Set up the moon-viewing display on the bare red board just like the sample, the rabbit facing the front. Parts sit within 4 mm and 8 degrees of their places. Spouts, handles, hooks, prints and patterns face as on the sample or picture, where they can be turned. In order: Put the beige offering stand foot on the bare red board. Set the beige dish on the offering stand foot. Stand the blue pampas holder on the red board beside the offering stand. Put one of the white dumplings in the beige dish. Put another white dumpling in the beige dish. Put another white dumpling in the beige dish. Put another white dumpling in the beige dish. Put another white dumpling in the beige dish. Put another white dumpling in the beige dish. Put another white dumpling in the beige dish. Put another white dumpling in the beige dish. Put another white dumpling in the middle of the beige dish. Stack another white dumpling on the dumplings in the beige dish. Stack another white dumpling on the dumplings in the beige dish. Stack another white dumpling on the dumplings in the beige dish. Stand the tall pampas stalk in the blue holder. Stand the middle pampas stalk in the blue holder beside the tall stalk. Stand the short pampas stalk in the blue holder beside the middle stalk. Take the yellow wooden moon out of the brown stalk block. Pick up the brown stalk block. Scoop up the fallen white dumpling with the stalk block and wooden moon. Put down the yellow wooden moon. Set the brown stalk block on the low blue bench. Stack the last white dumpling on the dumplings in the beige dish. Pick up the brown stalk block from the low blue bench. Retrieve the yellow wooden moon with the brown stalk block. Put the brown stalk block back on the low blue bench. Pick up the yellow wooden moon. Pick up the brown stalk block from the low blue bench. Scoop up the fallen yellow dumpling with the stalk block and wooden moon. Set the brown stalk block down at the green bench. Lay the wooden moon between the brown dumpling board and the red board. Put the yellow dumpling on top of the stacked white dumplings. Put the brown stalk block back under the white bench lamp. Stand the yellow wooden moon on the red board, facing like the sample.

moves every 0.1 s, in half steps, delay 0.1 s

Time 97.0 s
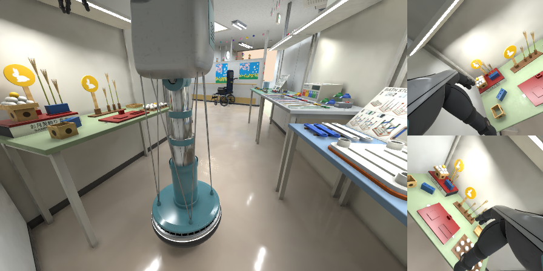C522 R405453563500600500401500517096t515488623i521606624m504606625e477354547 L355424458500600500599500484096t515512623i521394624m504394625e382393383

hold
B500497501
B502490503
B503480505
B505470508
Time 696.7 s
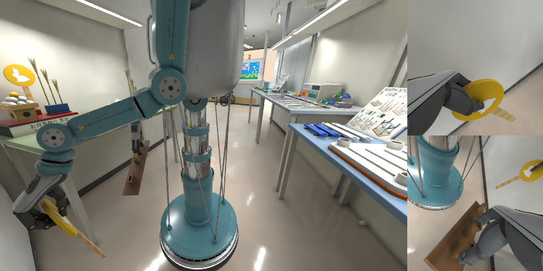C522 R405592445483590540511542410078t515503625i522597627m505596626e450498485 L407585316509598517555481581003t516463625i522445626m504444625e480505352

R484432507498514502500
R480422508498516502500 L500498500
R480420508498516500500
R480420508498516500500
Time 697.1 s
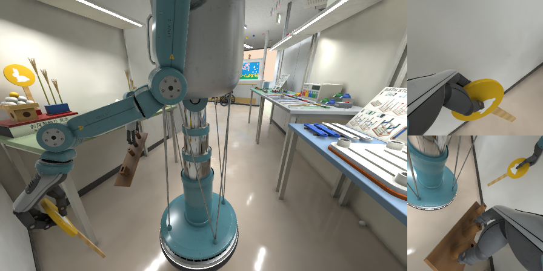C522 R401578446486590541502542409078t515503625i522597627m505596626e451495493 L407585316509598517555481581003t516463625i522445626m504444625e480505352

R480422508498514502500
R478420508498514502500
R480420508498516500500
R478420508496516499500
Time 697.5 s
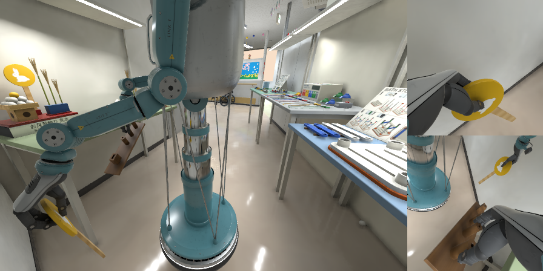C522 R397561448490591541492541409078t515503625i522597627m505596626e450492499 L407585316509598517555481581003t516463625i522445626m504444625e480505352

R480422508496516501500
R480422508498516502500
R480420508498516502500
R480420508498514500500
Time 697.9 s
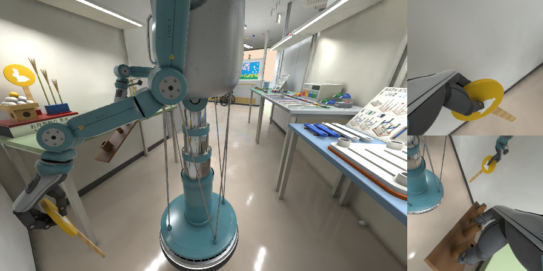C522 R393545450495591541481539410078t515503625i522597627m505596626e447488503 L407585316509598517555481581003t516463625i522445626m504444625e480505352

R478422508498514500500
R476426507498518502500
R472434509498524502500
R466450507496530501500
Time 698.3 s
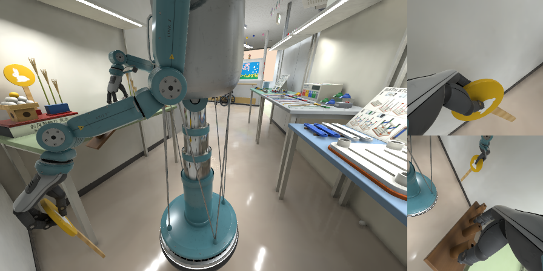C522 R389529451499592540469538413078t515503625i522597627m505596626e443484505 L407585316509598517555481581003t516463625i522445626m504444625e480505352

R462464507495536503500
R460480506495538503500
R460488504495538503500
R462496507495536503500
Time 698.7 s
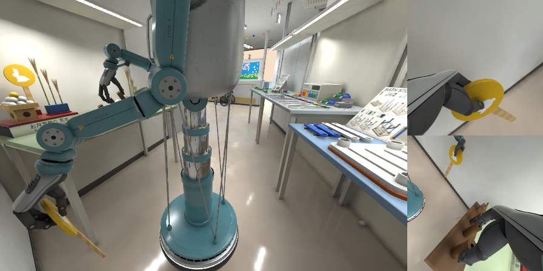C522 R381523453509593537448535423078t515503625i522597627m505596626e439483503 L407585316509598517555481581003t516463625i522445626m504444625e480505352

R462498505495536503500
R462502505495538503500
R462502505495538503500
R462500507495536503500
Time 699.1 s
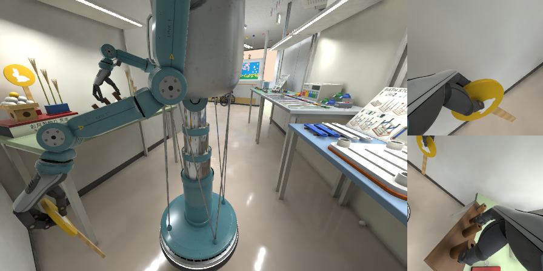C522 R373523454517594530428533439078t515503625i522597627m505596626e436483499 L407585316509598517555481581003t516463625i522445626m504444625e480505352

R462500507495536505500
R462500507497538505500
R462502505497538504500
R462500505495538503500
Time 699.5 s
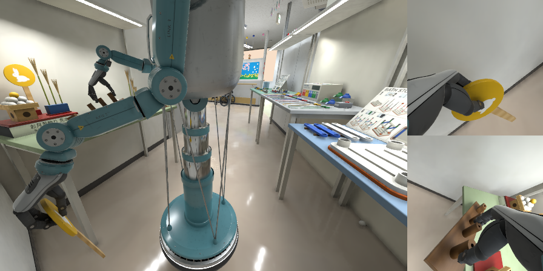C522 R365523455523595522413530460078t515503625i522597627m505596626e434484495 L407585316509598517555481581003t516463625i522445626m504444625e480505352

R462500505495536503500
R464500507497534504500
R466500505497532505500
R477500504497524504500
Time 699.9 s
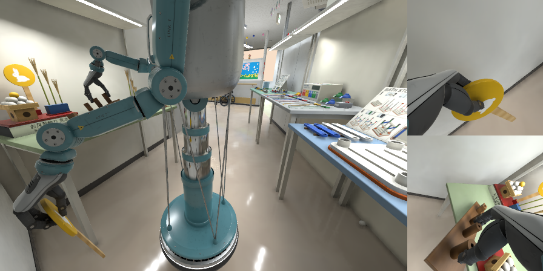C522 R358524456527595513406529484078t515503625i522597627m505596626e430483489 L407585316509598517555481581003t516463625i522445626m504444625e480505352

R485500501499516504500
hold
hold
R500498500
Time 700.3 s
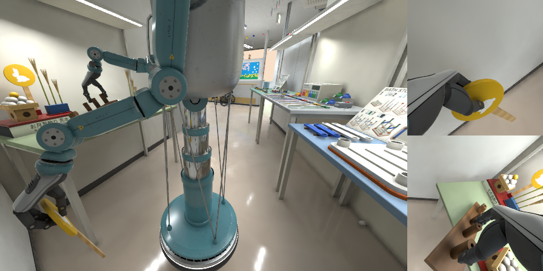C522 R355524456527596509404527493078t515503625i522597627m504596626e429483487 L407585316509598517555481581003t516463625i522445626m504444625e480505352

hold
hold
hold
Rt500516500i498496500m502489499
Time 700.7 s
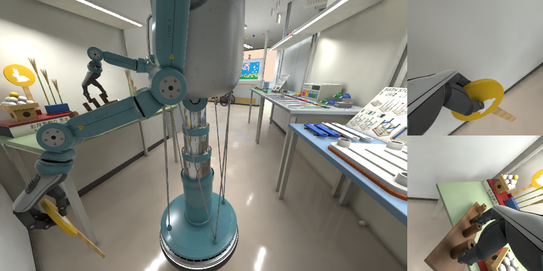C522 R355524456527596510404527493078t515503625i522597627m504596626e429483487 L407585316509598517555481581003t516463625i522445626m504444625e480505352

R498496502
hold
hold
hold
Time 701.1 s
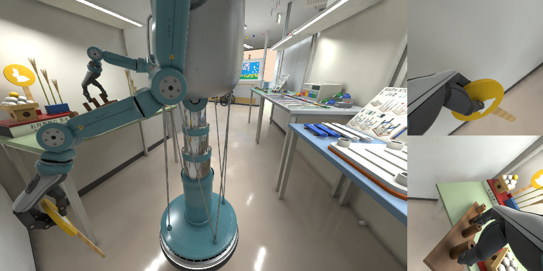C522 R355524456527596510404527493079t515502625i521596627m505595626e428482487 L407585316509598517555481581003t516463625i522445626m504444625e480505352

hold
Le505502487
Le512504470
Le514504462
